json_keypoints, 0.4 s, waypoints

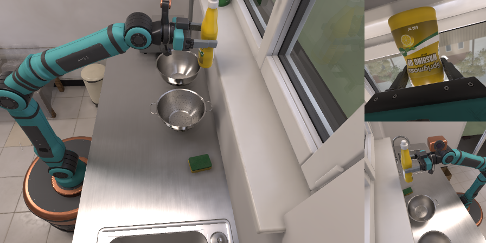R 600 530 543, 70 71 -9, -71 70 0, 77. Camera 949 -32 957, -37 47 -80, 76 65 3
{"arm": {"points": [516.1, 445.0, 554.0, 634.5, 496.3, 543.1, 565.2, 564.3, 543.1]}}

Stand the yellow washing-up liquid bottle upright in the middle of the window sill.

{"arm": {"points": [554.5, 484.8, 554.8, 669.8, 538.6, 544.7, 608.1, 600.2, 544.5]}}
